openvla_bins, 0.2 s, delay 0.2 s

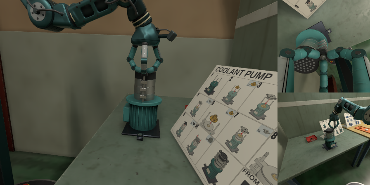R 17 -65 538, -4 97 23, -89 7 -45, 19, tips 0 -19 136, 15 9 136, -14 8 136. Base. Camera 287, 5 -97 -23

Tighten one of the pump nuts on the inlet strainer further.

129 122 136 130 94 120 34 128 128 128 129 128 128 128 128 128 128 128 128
